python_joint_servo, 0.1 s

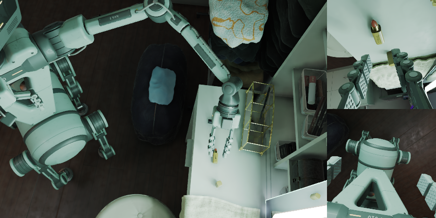R joints 145 20 -93 99 -36 97 -99, 333 11 331, 0 0 -100, 0 -100 0, 116. L joints -49 116 30 69 150 -53 116, 657 483 69, 48 -41 -77, 65 76 0, 36. Torso joints 241. Camera 770 177 1038, -33 22 -92, 55 84 1
right.servo_j([2.535, 0.358, -1.622, 1.732, -0.631, 1.701, -1.725])
right.gripper.move(0.116)
left.servo_j([-0.863, 2.019, 0.522, 1.209, 2.619, -0.922, 2.020])
left.gripper.move(0.036)
torso.move(0.241)

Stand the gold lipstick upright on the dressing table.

right.servo_j([2.534, 0.358, -1.622, 1.732, -0.630, 1.702, -1.725])
left.servo_j([-0.912, 2.020, 0.537, 1.198, 2.646, -0.891, 2.004])
